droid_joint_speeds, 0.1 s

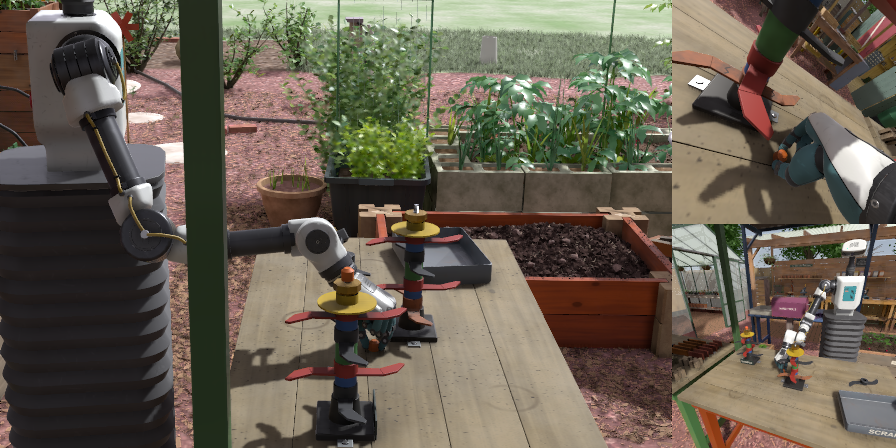R joints 16 23 79 10 -60 22, 521 -438 15, 1 0 -100, 92 -39 1, 5, tips 16 32 124, 16 60 126, 6 45 63, -10 43 56, -22 41 51. Torso joints 448. Base. Camera 190 -2082 788, 15 94 -31, 99 -15 1

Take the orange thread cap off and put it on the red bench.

[-0.01, -0.03, 0.00, -0.08, -0.02, 0.11, 1.00, -0.005, -0.048, 0.015, -0.007, 0.046, 0.015, 0.000, 0.000, 0.000, 0.000, 0.000, 0.000, 0.000, 0.000, 0.000, 0.000, 0.000, 0.000, 0.00]
